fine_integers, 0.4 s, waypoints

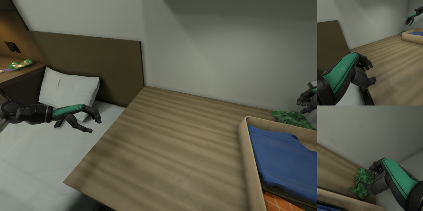R 554 -618 933, 16 -9 -98, 88 -44 18, 33, tips 15 23 124, 21 71 125, 4 71 125, -12 71 121, -27 73 109. L 481 261 899, -10 -56 -82, -82 52 -25, 31, tips 15 -24 124, 21 -70 125, 4 -70 125, -13 -70 122, -27 -72 109. Base. Head 0 32. Camera 154 0 1283, 76 0 -65, 0 -100 0
55360,-61833,93335,25403,15615,1336,3277,1452,2298,12409,2129,7066,12536,407,7083,12507,-1221,7107,12135,-2712,7319,10923,48099,26106,89920,12121,-24043,6782,3063,1469,-2395,12437,2141,-6953,12513,369,-6963,12522,-1289,-6996,12191,-2740,-7209,10914,0,0,0,-3,5593

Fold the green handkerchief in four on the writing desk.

57715,-67190,92811,24953,14963,1819,3594,1461,2192,12410,2127,7177,12535,397,7190,12505,-1219,7229,12134,-2714,7430,10923,48110,26107,89910,12118,-24040,6782,3092,1487,-2440,12438,2138,-6959,12511,372,-6970,12518,-1286,-7003,12188,-2744,-7226,10915,1,-1,1,-3,5599
